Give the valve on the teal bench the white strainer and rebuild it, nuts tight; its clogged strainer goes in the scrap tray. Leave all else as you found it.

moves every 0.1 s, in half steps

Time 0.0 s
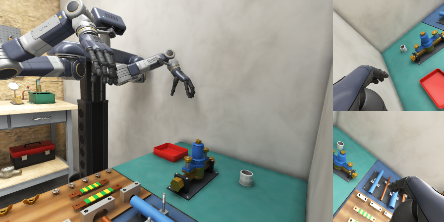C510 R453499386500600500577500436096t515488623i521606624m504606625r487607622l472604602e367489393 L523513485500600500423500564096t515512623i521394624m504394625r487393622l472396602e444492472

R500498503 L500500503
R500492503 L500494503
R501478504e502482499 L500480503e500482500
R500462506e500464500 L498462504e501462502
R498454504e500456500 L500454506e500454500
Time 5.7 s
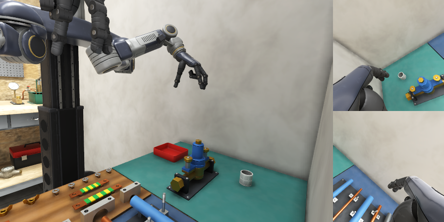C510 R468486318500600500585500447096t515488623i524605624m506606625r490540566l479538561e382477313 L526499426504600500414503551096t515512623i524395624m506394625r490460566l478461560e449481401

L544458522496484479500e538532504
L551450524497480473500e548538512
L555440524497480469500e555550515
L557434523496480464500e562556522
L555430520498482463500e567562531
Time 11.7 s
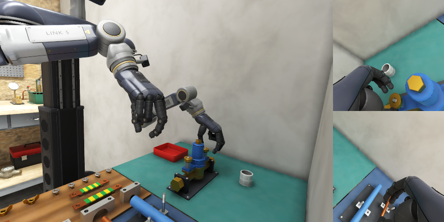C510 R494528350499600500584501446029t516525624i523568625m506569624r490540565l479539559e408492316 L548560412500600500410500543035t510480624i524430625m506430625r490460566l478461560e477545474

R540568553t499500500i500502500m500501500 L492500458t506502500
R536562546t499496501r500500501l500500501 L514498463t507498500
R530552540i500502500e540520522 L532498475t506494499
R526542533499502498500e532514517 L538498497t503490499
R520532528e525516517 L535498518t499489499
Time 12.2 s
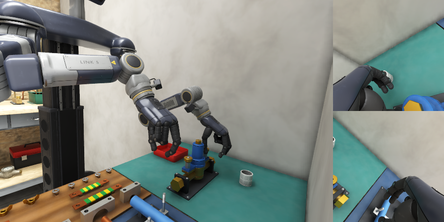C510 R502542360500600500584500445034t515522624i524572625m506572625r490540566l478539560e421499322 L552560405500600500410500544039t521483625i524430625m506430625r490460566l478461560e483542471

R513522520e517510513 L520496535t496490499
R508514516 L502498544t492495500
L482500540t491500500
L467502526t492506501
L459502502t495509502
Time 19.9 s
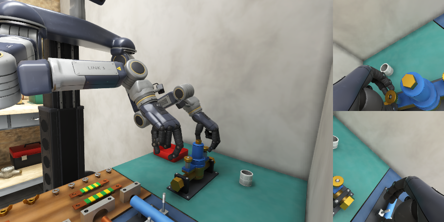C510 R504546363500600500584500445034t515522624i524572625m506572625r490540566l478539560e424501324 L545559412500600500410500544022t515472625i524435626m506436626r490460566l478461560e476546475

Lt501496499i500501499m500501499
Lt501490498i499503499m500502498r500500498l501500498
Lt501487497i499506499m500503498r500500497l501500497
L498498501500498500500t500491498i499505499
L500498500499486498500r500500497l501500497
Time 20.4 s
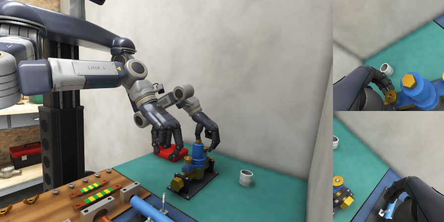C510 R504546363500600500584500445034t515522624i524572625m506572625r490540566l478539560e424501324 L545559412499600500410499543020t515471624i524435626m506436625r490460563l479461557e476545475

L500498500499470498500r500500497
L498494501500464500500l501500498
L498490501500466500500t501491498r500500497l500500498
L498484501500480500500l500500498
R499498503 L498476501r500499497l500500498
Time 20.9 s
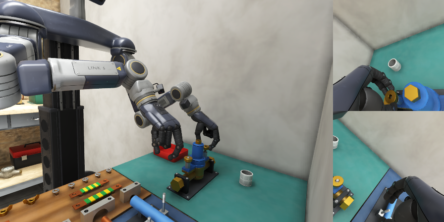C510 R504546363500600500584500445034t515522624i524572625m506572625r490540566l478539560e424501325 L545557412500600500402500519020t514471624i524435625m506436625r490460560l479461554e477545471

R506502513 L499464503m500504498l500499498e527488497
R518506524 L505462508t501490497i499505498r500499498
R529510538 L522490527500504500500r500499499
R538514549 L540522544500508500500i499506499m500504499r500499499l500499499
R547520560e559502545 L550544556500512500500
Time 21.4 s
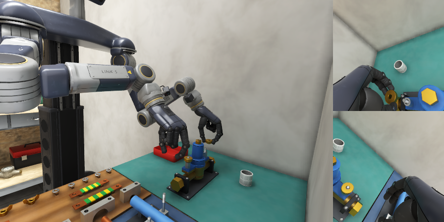C510 R511548371500600500584500445034t515522624i524572625m506572625r490540566l478539560e432502330 L550554417500600500402500521020t515471624i523435625m506436625r490459557l479460552e480544473

R554524567e562500553 L554554563500516500500
R551526565e557504556 L554558563500518500500t501489497i499507498m500505498r499499499l500499499
R543526556e545506552 L552558559499518498500
R529526538e530508540 L550556556499518498500r499499499
R518526524e517510527 L547554551499516498500
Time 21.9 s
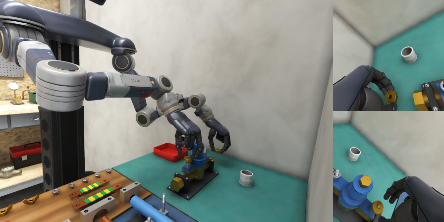C510 R524555387499600500584500445034t515522624i524572625m506572625r490540566l478539560e446503344 L565570434499600500407499537020t514471624i523435626m506437625r490458556l478458551e477545480

R507524512e507510515 L540548544499512498500
R501518502 L532542536502508499500
R497510499 L521538525502506499500
L511534514
L504524507499502498500
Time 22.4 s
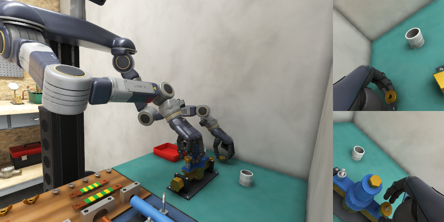C510 R525560388500600500584500445034t515522624i524572625m506572625r490540566l478539560e447505346 L573582442499600500410499544020t514471624i523435626m506437625r489457556l478458551e479544483

L499516503
hold
L497500499
hold
hold
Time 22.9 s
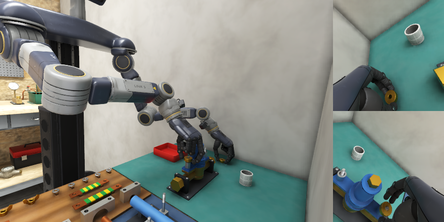C510 R525560388500600500584500445034t515522624i524572625m506572625r490540566l478539560e447505346 L574584443500600500410500544020t514471624i523436626m506437625r489457556l478458551e479544483

hold
hold
hold
R496498498 L496498498
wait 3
R505502478t500501500i500499500m500499500 L497500499t501494499i500503499m500502499
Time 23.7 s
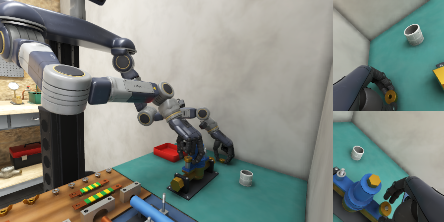C510 R525560388500600500584500445034t515522624i524572625m506572625r490540566l478539560e447505346 L573584442500600500410500544020t514471624i523436626m506437625r489457556l478458551e479544483

R511504458 Lt499500500i500501500m500501500
R521504458 L497502499t500502500i500498500m500498500
R530500469 L497500499t500503500i500497500m500497500
R536498494t502507499 L498488501t500504500i500496500m500496500
R536498515t503507499 L498472501t501506500i500494500m500494500r500501502l500501501
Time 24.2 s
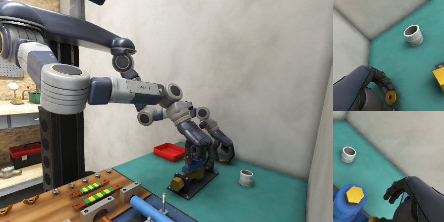C510 R532561380499600500584500445033t512523624i524571625m506571625r490540566l478539560e447504346 L573583442500600500410500544027t514475624i524432626m506433625r489457556l478458551e479544483

R520498532t504504499e523490528 L487456501500506500500t501504500r500502506l501503503
R502496541t505501500e519490523 L471452502500512500500r500501504l500501504
R482498540t505498501 L454452503500520500500r500501503l501501503
R465500531t504495501 L443458500500526500500r500501505l501500506
R458500508t502492502 L448464500500524500500
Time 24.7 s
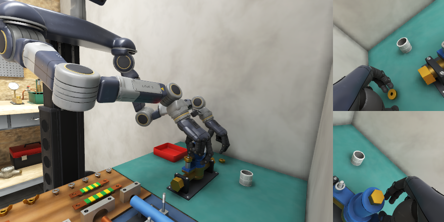C510 R531560389500600500584500445026t520530623i524571625m506571625r490540566l478539560e450503350 L564571443500600500419500558035t515478624i524428626m506429625r490460563l479461557e475545484

R458500486t498490502 L455474500500518500500r500500504
R471502469t495491501 L468482499500510500500
R488502458t494494501 L479490497501506502500r500500501
R509500459500500500500t494500500 L489494498
R527500468t493506500
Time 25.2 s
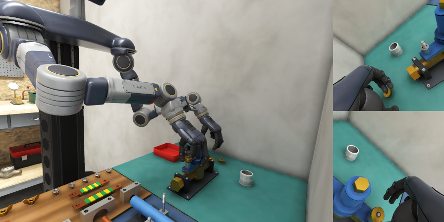C510 R527560382500600500584500445044t518512625i524571625m506571625r490540566l478539560e445505344 L557568443500600500423500564035t515478624i524428626m506429625r490460566l479460559e472547485

R536498489t494511499e519486514
R536498512t499513499
R522496531t503511499
R503496543t506508499
R484498541
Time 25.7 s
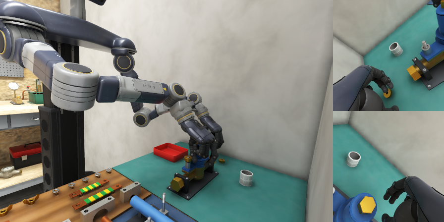C510 R534560385500600500584500446024t512532623i524571625m506571625r490540566l478539560e450503349 L558568443499600500423500564035t515478624i524428626m506429625r490460566l479460559e472547484

R467500530t506497501
R457502511t504491502
R456502490t501486503
R467502471t495484503e480500472
R482504457t493484502
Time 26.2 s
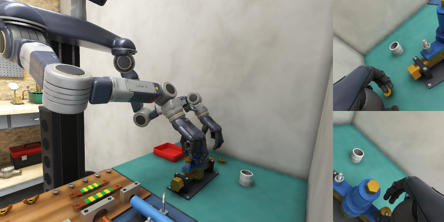C510 R528560387501600501584500446031t527525624i524571625m506571625r490540566l478539560e447504346 L558568443499600500423500564035t515478624i524428626m506429625r490460566l479460559e472547485

R503502453t488491501
R524502463t488501500
R536500486t491509500
R538498511t495513499
R524496530t501513499
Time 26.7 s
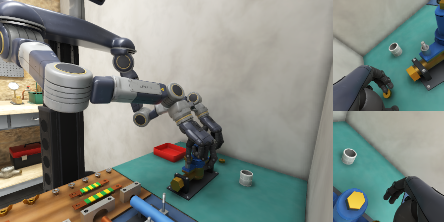C510 R534560381500600500584500445037t505519624i524571625m506571625r490540566l478539560e448503347 L558568442500600500423499564035t515478624i524428626m506429625r490460566l479460559e472547484

R506496543t505511499
R485498543t508505500e510498515
R465500534t508498501
R450500518t505491503
R441504504t503484504
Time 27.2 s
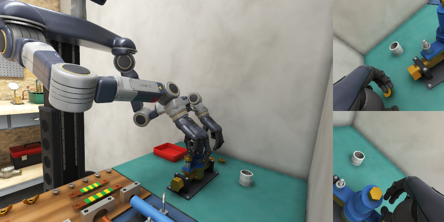C510 R529559389501600501584499446016t522540620i524571625m506571625r490540566l478539560e449503348 L558568443499600500423499564035t515478624i524428626m506429625r490460566l479460559e472546485

R455506496t498480505
Rt493478504
Rt494488501
Rt497499500
Rt498504499
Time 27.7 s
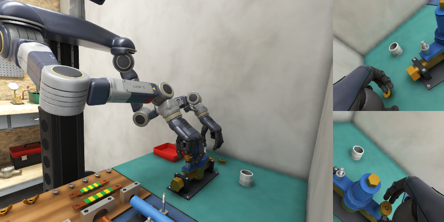C510 R525560388500600500584500445038t515518625i524571625m506571625r490540566l478539560e446505346 L557568443499600500423499564035t515478624i524428626m506429625r490460566l479460559e472546484

Rt500506499
R497496502
R497496502t500502500 L497496502
R498498501 L498498501
hold
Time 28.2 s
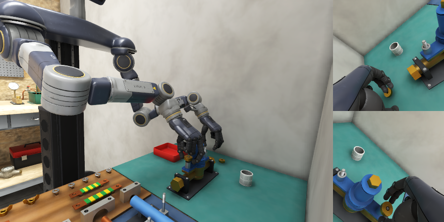C510 R525560388500600500584500445033t515523624i524571625m506571625r490540566l478539560e447505346 L558568443499600500423500564035t515478624i524428626m506429625r490460566l479460559e472546485

hold
hold
R502498477
R509498459e491492482
R521498458e498488489
R531498466t499506499
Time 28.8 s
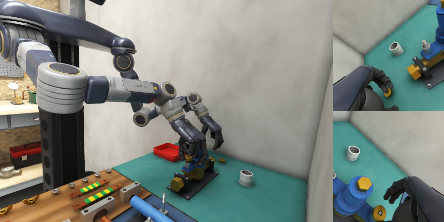C510 R527560382500600500584500446040t514515625i524571625m506571625r490540566l478539560e446504344 L558568443500600500423500564035t515478624i524428626m506429625r490460566l479460559e472546485

R536498489t501510499
R536498512t504510499
R523498533
R505498544t506503500 L498498504
R483498537
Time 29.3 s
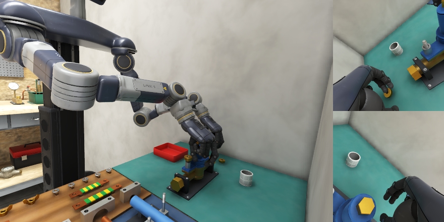C510 R535559385500600500584500446027t515529623i524571625m506571625r490540566l478539560e450503350 L558568443499600500423499564035t515478624i524428626m506429625r490460566l479460559e472546485

R467498526t503497501
R460498504t500495501e489502483
R460500485t497492501
R474500469t494492501
R489500457t493493501
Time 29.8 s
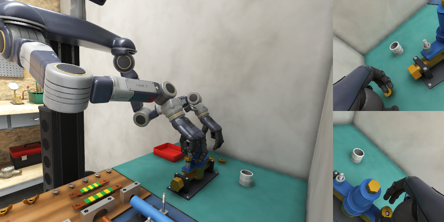C510 R527559387500600501584500446035t522521625i524571625m506571625r490540566l478539560e447504346 L558568444500600500423500564035t515478624i524428626m506429625r490460566l479460559e472547485

R510500456t492499500
R528500466t492506499
R537500488t495510499
R538498511t500512499
R524496530t504510499e525488529
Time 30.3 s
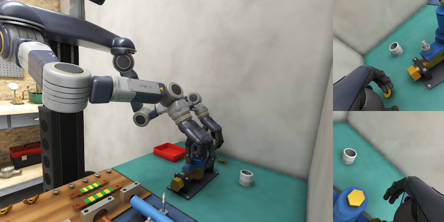C510 R533560381500600500584500445035t507521624i524571625m506571625r490540566l478539560e448503347 L558568443500600500423499564035t515478624i524428626m506429625r490460566l479460559e472546484

R505496542t506507500
R485498540t506501500
R467500530t506496502
R452498514t504492502
R447496495t501490502
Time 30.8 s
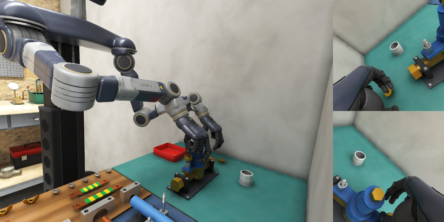C510 R529559390500600500584500446027t518529624i524571625m506571625r490540566l478539560e449503349 L558568444499600500423500564035t515478624i524428626m506429625r490460566l479460559e472546485

R465496489t498493501
Rt498496500
Rt498499500
hold
Rt499505500i500496500m500496500 Lt500496500i500505500m500504500
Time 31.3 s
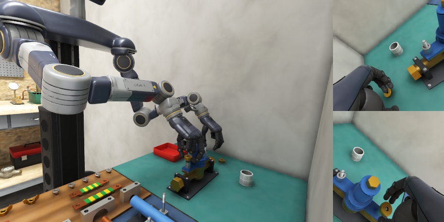C510 R525559388500600500584500445034t516522625i524571625m506571625r490540566l478539560e447504346 L558568443499600500423500564035t515478624i524428626m506429625r490460566l479460559e472546485

Rt499506500i500495500 Li500503500m500502500
R496500498t500506500m500495500 L496498498500502500500t500497500i500503500m500503500
Rt500505500i500495500m500495500 Lt500497500i500502500
R497500499t500500499i500495500 L497498499500500500500t501493499i500504499m500504499r500499498l500500499
Ri500495500m500498500 Lt500498500i500502500m500501500r500499500l500501500
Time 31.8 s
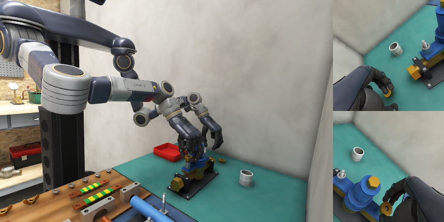C510 R525559388500600500584500445022t515527625i524564626m506565625r490540566l478539560e447504346 L558568443499600500424499565025t515472624i524433625m506433625r490460565l479460559e473546485

Rt500502500i500499500m500499500 Lt500502500i500499500r500500501
Rt501508499i500499499m500498499r500500499l501500499
Rt501512498i500498499m500497499r500500497l501500497 Li500499500m500499500
Rt501509498 Lt500501500
R497500499500498500500t500508498i499497499m500496498r500500497
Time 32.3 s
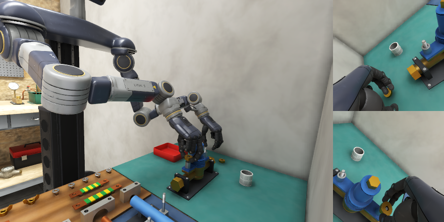C510 R525559388500600500584500445020t515529624i524563625m506565625r490540564l479539557e447504346 L558568443499600500424499565027t515474624i524432625m506433625r490460566l478461559e472546485

R497498499500484500500r500500497l501500497e494492487
R497498499500470500500
R497494499500464500500r500500497
R497490499500466500500m500496499r500500497l500500498 L497496499
R497482499502480499500 L494488494
